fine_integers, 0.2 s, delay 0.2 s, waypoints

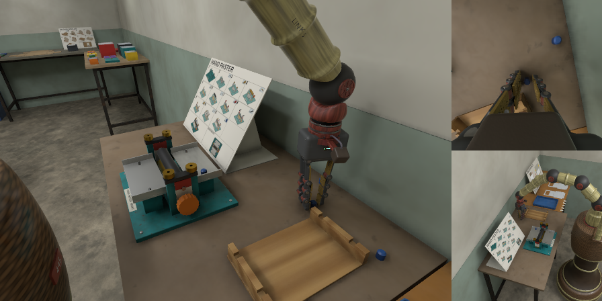R 750 -3 25, 1 0 -100, 97 -25 1, 28. Base. Camera 388 -384 433, 30 82 -49, 93 -36 -3
75022,-258,2477,24794,19201,35,2751,0,0,0

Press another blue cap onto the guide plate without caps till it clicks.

75005,-293,2468,24801,19207,-8,753,0,0,6
